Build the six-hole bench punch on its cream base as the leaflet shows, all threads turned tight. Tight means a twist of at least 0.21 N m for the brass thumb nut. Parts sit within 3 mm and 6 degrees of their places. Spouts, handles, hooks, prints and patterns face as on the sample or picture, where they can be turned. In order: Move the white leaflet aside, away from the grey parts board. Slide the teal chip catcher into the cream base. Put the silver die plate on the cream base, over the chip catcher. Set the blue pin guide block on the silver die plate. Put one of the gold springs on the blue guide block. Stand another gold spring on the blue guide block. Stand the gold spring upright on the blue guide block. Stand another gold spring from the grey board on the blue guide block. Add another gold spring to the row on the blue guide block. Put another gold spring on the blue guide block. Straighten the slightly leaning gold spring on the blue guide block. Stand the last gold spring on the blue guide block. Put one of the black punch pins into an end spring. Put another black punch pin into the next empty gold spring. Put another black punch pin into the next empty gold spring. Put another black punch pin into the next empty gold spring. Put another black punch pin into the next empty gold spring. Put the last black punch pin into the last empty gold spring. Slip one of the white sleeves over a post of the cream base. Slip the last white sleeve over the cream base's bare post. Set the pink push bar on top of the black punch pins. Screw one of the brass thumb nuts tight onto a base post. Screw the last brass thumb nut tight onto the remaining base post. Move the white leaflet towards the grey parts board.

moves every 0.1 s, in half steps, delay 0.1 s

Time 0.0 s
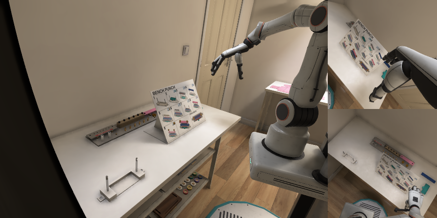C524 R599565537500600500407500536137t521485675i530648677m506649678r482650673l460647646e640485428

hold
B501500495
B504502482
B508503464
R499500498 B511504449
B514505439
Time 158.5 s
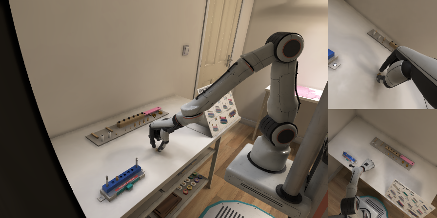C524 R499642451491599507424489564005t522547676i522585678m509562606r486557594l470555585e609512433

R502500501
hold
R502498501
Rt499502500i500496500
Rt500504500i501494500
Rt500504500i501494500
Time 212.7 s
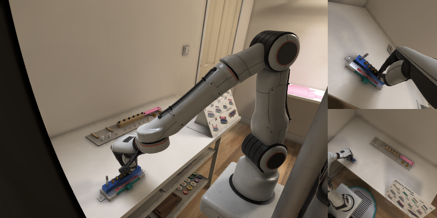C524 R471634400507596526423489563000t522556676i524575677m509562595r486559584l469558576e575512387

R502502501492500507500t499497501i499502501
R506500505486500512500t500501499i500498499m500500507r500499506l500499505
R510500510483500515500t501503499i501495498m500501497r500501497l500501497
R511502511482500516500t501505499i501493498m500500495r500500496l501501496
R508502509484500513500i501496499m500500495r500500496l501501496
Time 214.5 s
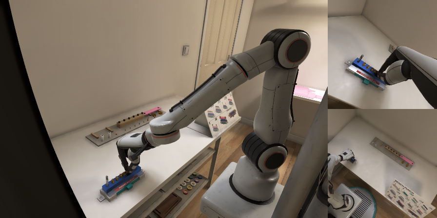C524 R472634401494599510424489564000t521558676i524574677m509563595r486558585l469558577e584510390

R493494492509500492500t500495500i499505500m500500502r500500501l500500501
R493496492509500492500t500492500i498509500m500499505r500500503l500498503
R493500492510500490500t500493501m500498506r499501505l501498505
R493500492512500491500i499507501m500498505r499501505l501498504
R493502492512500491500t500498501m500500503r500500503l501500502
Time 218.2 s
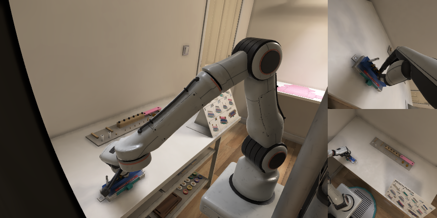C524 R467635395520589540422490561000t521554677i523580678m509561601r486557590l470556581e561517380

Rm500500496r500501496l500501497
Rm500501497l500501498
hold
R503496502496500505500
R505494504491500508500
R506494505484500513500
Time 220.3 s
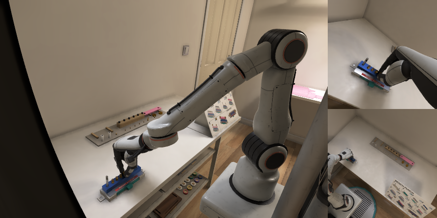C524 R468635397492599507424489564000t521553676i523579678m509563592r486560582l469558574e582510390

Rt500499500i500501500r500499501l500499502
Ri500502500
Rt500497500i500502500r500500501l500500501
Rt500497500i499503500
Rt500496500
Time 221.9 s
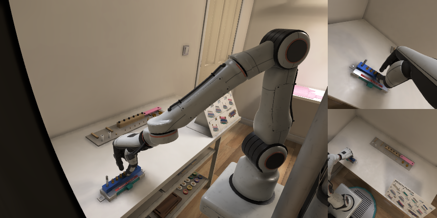C524 R468631397492599507424489564005t522547677i523584678m509563594r486559583l469557576e584510390

R502460501m499500507r500499506l501499505
R502468501m499500507r500499506l501500505
R502480501m500500503r500499504l500500502
R502490501m500500503r500500503l500500503
hold
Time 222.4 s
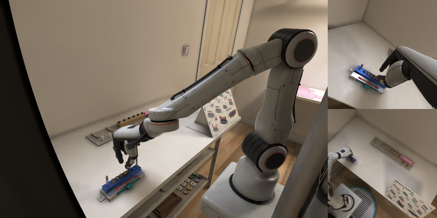C524 R469624397492599507424489564005t521547677i523585678m509562604r486557592l470556583e589510391

R502498501
hold
Ri499501500
Rt500494502i499510503
Rt499475504i497530504
Rt500457502i498545501
Rt501450498i500548496
Rt501460495i501535494
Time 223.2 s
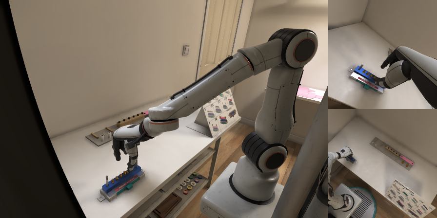C524 R469623397492599507424489564042t521524680i520613682m509562605r486558593l469556585e589510391

hold
hold
hold
hold
hold
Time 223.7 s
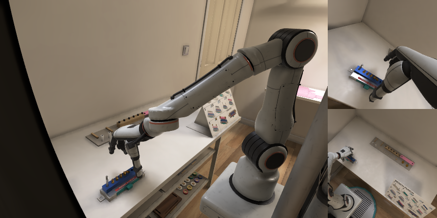C524 R469623397492599507424489564099t521485675i521648676m509562605r486558593l469556585e589510391

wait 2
R503500502501500498500t500507501i500490502
R503504502502502494500t500513501i500484502
R503508505505502491500t500515501i500483502
R502510507509500489500t500512500i500487500
R505512507510500487500t500512500i500488500
R503510505508502486500t500513500i500489500
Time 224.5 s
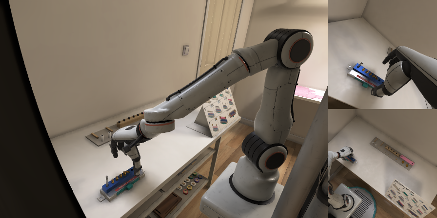C524 R469625398499599512424491564072t522502677i521627678m509562605r486558593l469556585e586510390

R505512507508502486500t500513500i500488500
R505512507508500486500t500511500i500488494
R506512505508500486500t500509497i500488487
R505510507508500486500t500509492i502488480
R505512507508500486500t500510484i502490484
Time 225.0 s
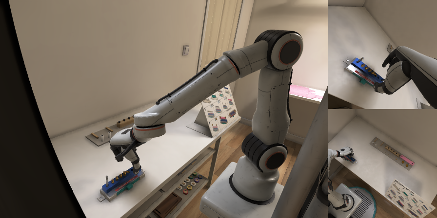C524 R471629400512597520424496565043t522520675i522606668m509562605r486558593l469556585e578511388

R503512505507500488500t500508485i502490492
R503510505507502491500t500504491i501490498
R503506505506502492500t501506492i501489500
Rt502511495i501495500
Rt502510496i500496500
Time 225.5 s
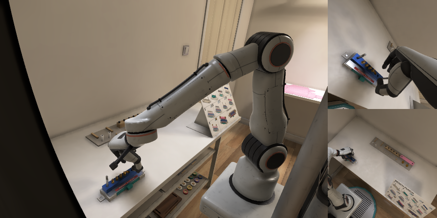C524 R472631402522594526424500565022t522532657i525590657m509562605r486558593l469556585e571513387

Rt501508499i500498500
Rt501503500
hold
Rt500502500
Rt500504500
Rt500501499i501497499l501500500
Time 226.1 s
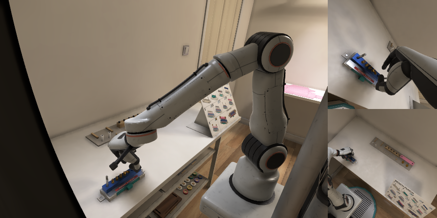C524 R472631402522594526424500565011t524543655i525588657m509562605r486558593l469556585e571513387

Rt500500499i500499500
Rt500500499i500499499
Rt500502501i500501500
Rt500502501
hold
R500506500
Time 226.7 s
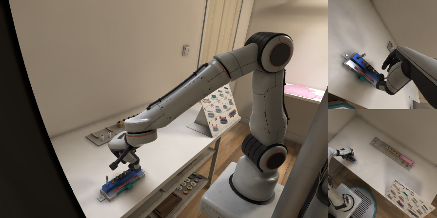C524 R472631402522594526424500565008t524545655i525588657m509562605r486558593l470556585e571513387

R500516500
R500526497500498500500
R498532496
R498528496
R500520497
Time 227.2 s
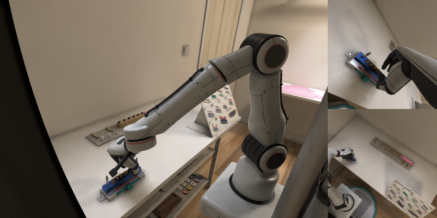C524 R471637401522594526424500565008t524546655i525588657m509562605r486558593l470556585e568514386

R500508500
R502504501
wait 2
Ri500499500
Rt500504500i500495500
hold
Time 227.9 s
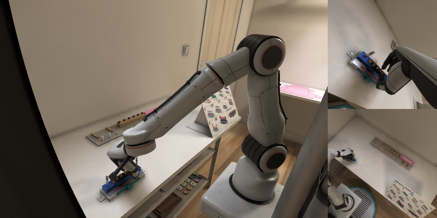C524 R471640401522594526424500565008t524546655i525588657m509562605r486558593l470556585e566515385

Rt500504500i500495500
Rt500503500i500500499
Rt500503500
Rt500503500i500501500
Rt500504499
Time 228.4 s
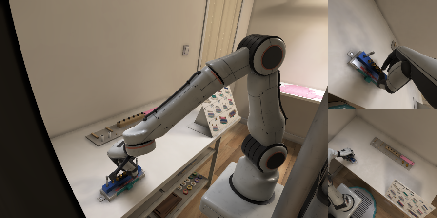C524 R471639401522594526424500565001t524550655i525584657m509562605r486558593l470556585e566515385

Rt500504499
Rt500504500
Rt500498500i500499499
Rt500500499i500496498m500500499r500500499l500500499
Rt501502498i501494498m500500495r500500496l500500496
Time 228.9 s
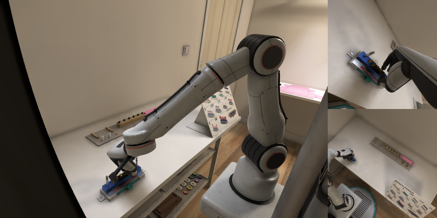C524 R471640401522594526424500565000t525555655i525585657m509562605r486558593l470556585e566515385

Rt500502500i500497500m500500501r500500501l500499500
Rt499503501i500496501m500500502l500500501
Rt500498501i500500501r499500502
Rt500501499i500498499m500500498r499500498l500501499
Rt501502498i501497498m500500495r500500496l501501496
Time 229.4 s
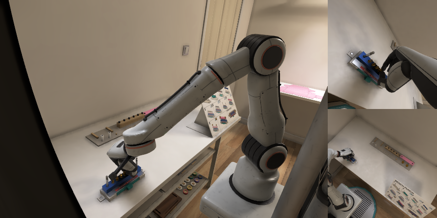C524 R471639401522594526424500565000t524556655i526581657m509561605r486557594l470555584e566515385

Rt501504498i501496498r500500496
R502496501m500500495r500500496l501501496
R503492502m500500496r500500496l501501497
R505488504t500504499m500500496r500501496l501501497
R505482504m500500496r500501496l500501497
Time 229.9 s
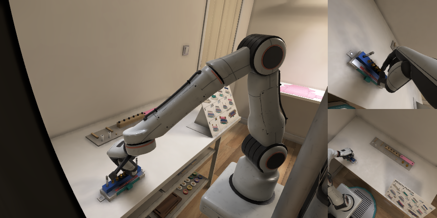C524 R471639401522594526424500565000t525556654i526580656m509562599r486557588l470557579e566514385

R503474502m500500496r500501496l500501497
R503468502t500502499i500498499m500500496r500501496l500501497
R501472506498500503500m500501496r500501496l500501497
R492480514492498507500t500501502i500498502m500500513r500499511l500497510
R485486522486496512500i500497502
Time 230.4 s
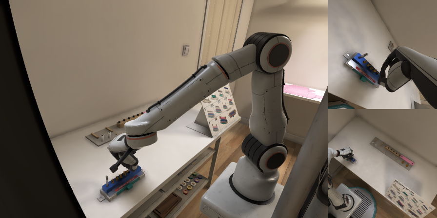C524 R472633401521594526424499565000t525559653i527577655m509562592r486559582l470559575e571513387

R479490530480494515500t500501501
R474486533475494519500t500502499i500498499m500501503r499500502l501500502
R473484535474494520500t500503498i500497498m500501497r500500497l501501497
R483488522483496515500m500500495r500500496
Rr500500496l500500496
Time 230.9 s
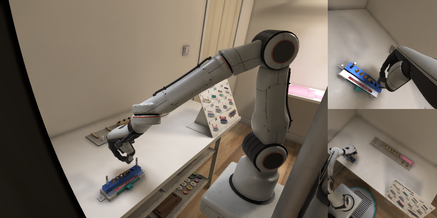C524 R464630408507599508420501561000t524559655i526576657m509562605r486557593l470556584e578511391

R500498500t500503499m500500496r500501496l500501497
R502498501500500500500r500500497l500500498
R504500498501500498500t500500499i500500499r500501499
R509500495504502498500t500493499i499506499m499500503r500500503l500499502
R516502487507504495500t500488500i499511500r500498504l501498504
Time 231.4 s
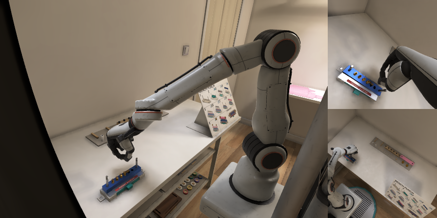C524 R463629408505600506420501560000t524559655i526576657m509562599r486558587l470556579e578511392

R522504479511504493500t500488500i499511500r500498504
R524508476512506491500m500500503r500500503l500500503
R524508476512506491500m500500503l500501502
R520506480509504492500m500500503r500501502
R516504487507504495500
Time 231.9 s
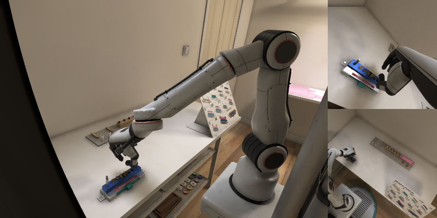C524 R469631404511598514423499564008t524546654i525589656m509562604r486557593l470555584e577511390

R509502495502502497500
hold
hold
hold
hold
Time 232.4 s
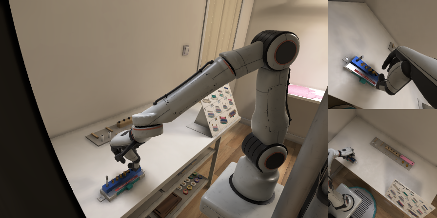C524 R471632402514598517424499565009t524545654i525589657m509562605r486557594l470556585e576511389

hold
R504508501501502498500
R506518502
R504528501500502500500
R503532502
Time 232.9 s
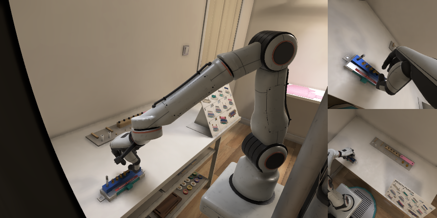C524 R471634402515597517425500566009t524545654i525589657m509562605r486557594l470556585e575512388

R503528502
R504518501
R503508500
hold
hold
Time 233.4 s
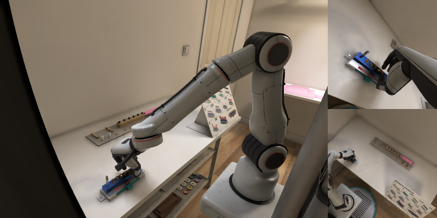C524 R472640402515597517425500566009t524545654i525589657m509562605r486557594l470556585e571513388

hold
Rt500505500i500496500
hold
Ri500496500
Rt500502500i500496500
Rt500502500i500496500
Ri500495500
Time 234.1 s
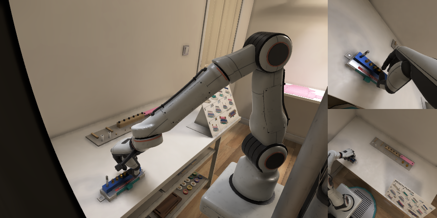C524 R472640402515597517425500566002t524550654i525585657m509562605r486557594l470556585e571513388

Rt500503500i501495500
Rt500503500i500500499
Rt500503500
Rt500503500i500501499
Rt500503500
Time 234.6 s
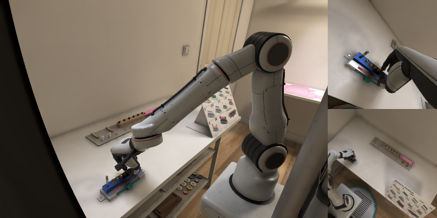C524 R472640402515597517425500566000t524554654i526582657m509562605r486557594l470556585e571513388

R502498501t500503500i500501500
Rt500504500
Rt500499500i500499500
Rt500500499i500497499m500500498r500500498l500500498
Rt501501498i501495498m500499495r500500496l501500496
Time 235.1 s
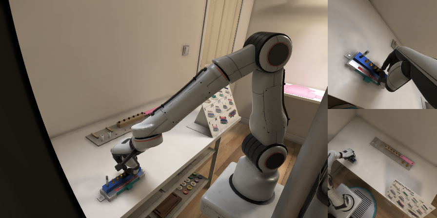C524 R472640402515597517425500566000t524558655i526584657m509562605r486557594l470556585e571513388

Ri500497499
Rm500500495r500500496l501501496
Rm500500495r499500496l501501496
Rr499500496
Rm500500496r500501496l500501497
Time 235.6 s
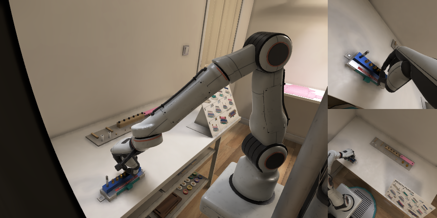C524 R472640402515597517425500566000t525557654i526582656m509562598r486557588l470556579e571513388

R502498501i501497499m500501496r500501497l500501497
R502492501t500502500r500501497
R502486501i501497498m500501497r499502498l500501498
R503480500i500497498r499502498
R503478500t500503499
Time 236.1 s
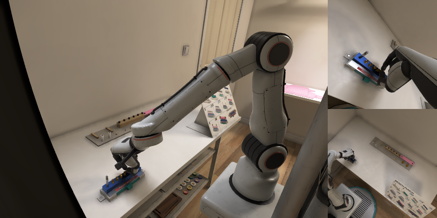C524 R472639402515597517425500566000t525557654i526582656m509562593r486558583l470558575e572513388

R502478501i500497499m500501499r500501498
R502484501r500501498l500500499
Rt500504498
Rm500500499r500501499l500501499
Rr500501499
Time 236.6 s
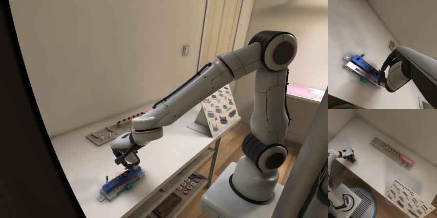C524 R472634402514597517425500566000t524557655i526581656m509564591r486560581l469558574e574512388

Ri501496498m500500499
hold
hold
hold
hold
R499490504
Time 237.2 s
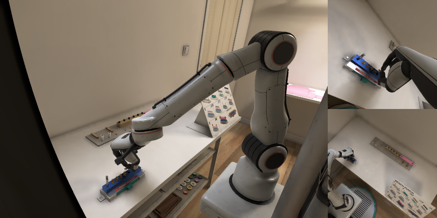C524 R472635402515597517425500566000t524557655i526581656m509564590r486561580l469559573e574512388

R495478509500498500500
R490466520500494500500
R482460529500492500500
R473462545500488500500
R466476552500484500500
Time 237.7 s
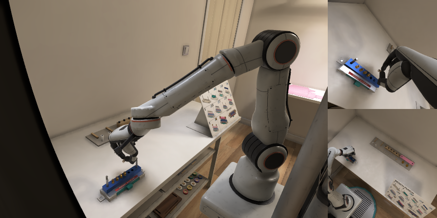C524 R468627407514597518422500562000t524557655i526581656m509564590r486561580l469559573e577511390

R467504555500482500500
R472532549500484503500
R474552543500486503500
R478560534500488503500
R482564529500492503500
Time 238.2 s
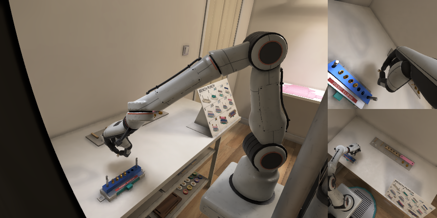C524 R459634420512597519413501550000t524557655i526581656m509564590r486561580l469559573e571513393

R486560527500492503500
R488548521
R493536515500496503500
R498524506
R502516501
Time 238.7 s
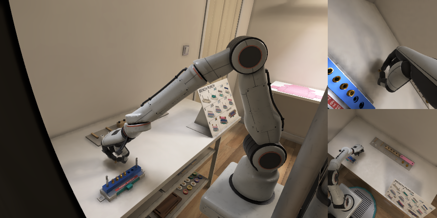C524 R455647426511597520411500545000t524557655i526581656m509564590r486561580l469559573e560517395

R503512500
R503510500
hold
R502500501
hold
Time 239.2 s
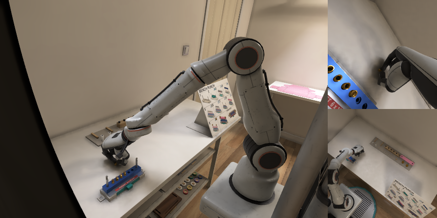C524 R455650426510597520411500545000t524557654i526581656m509564590r486561580l469559573e558518396

hold
Ri500498499m500500499l500500499
Rt500501500i500499500m500500499l501500500
Rt500499500i500501500m500500501l500500501
Rt500498500m500500501l500500501
Rt500497500i500503500
Rt500497500i500503500
R503498500t500491500i499507500m500499505r500498503l501500502
Rt501491500m500498510r500499505l502497506
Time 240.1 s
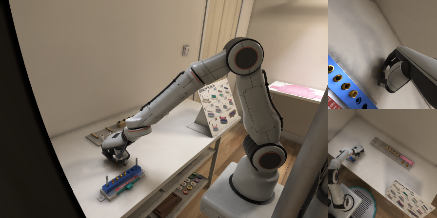C524 R455650426510597520411500545000t524554654i526583656m509564590r486561580l468559573e558518396

Ri499503500m500498511r500499505l501498504
Rm500500508r500498509l501497507
Rm500500503l501499506
Rm500500503r500499506l501499505
Rm500500503r500500503
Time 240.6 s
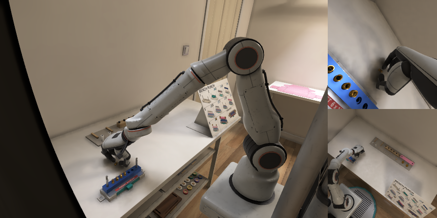C524 R455650426510597520411500545009t525545654i525589656m509562602r486558589l469556580e558518396

Rl500500501
hold
hold
R502496501497498500500
R503492502495498503500
R505490504489498504500
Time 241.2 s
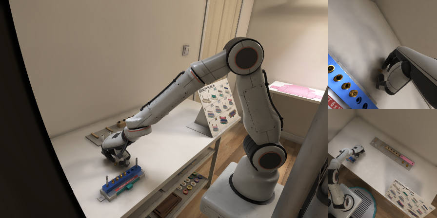C524 R455650426510598520410500544009t525545654i525589656m509562605r486558593l469556584e558518396

R505488504486498504500
R503488502482496506500
R502492501481496508500
R502496501484496508500
R502498501487496507500
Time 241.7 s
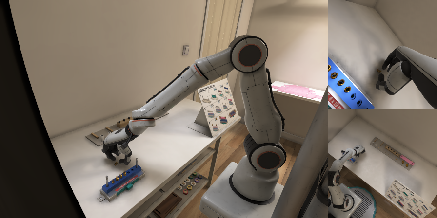C524 R456648426505600508409501542009t525545654i525589656m509562605r486558593l469556584e562516398

R503498500488498506500
R503500500488498503500
R502500501489498504500
R502498501491498505500
R502498501492498504500
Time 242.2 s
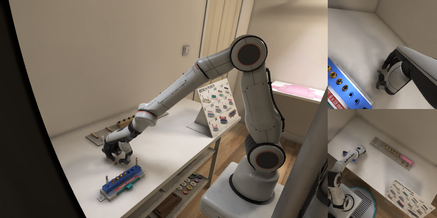C524 R455648425501600496408502539009t525545654i525589656m509562605r486558593l469556584e563516401

R502498501495500503500
hold
hold
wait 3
R501496498
hold
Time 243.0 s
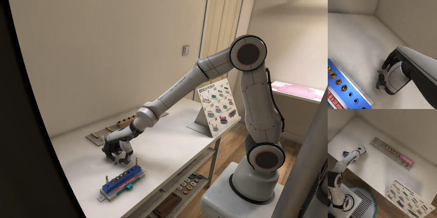C524 R455648425498600492408501538009t525545654i525589656m509562605r486558593l469556584e564516401

R503498500
hold
hold
R502498501497500495500
R502496501492500491500
R502496501485498490500
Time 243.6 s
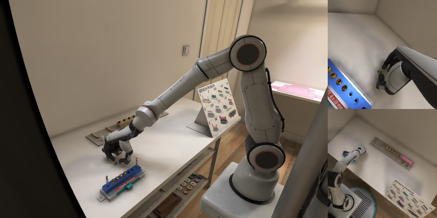C524 R455648425500599490408504538009t525545654i525589656m509562605r486558593l469556584e563516401

R500498500481498495500
R500498500478496503500
R500498500479496507500
R502498501480498512500
R502502501480498515500
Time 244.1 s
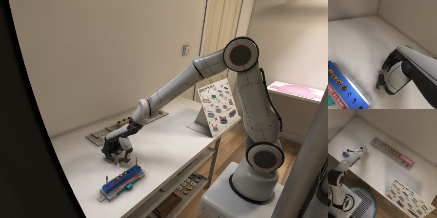C524 R455648424502597475407511535009t525545654i525589656m509562605r486558593l469556584e561517405

R503504502482498516500
R502504501482496519500
R502504501484496518500
R502504501486498514500
R503502500491500508500
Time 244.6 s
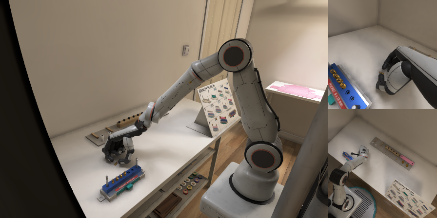C524 R454648423489590459405503530009t525545654i525589656m509562605r486558593l469556584e559519411

R502498501496500505500
hold
hold
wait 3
R503502500
R503504500
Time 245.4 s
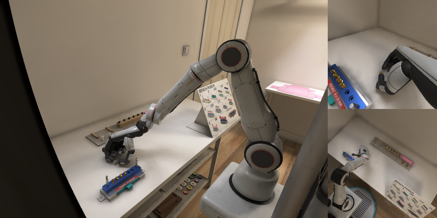C524 R453649423486588455405500530009t525545654i525589656m509562605r486558593l469556584e558520412

R503506500
R503506500
hold
hold
hold
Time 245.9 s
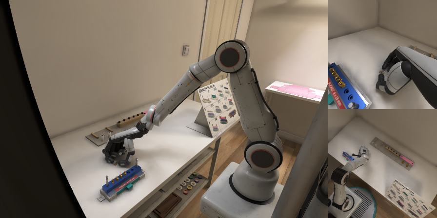C524 R454651423486588455405500530009t525545654i525589656m509562605r486558593l469556584e557521413

Rt500505500i501496500
hold
Ri500496500
Rt500503500i500496500
Ri500496500
Rt500502500i501496500
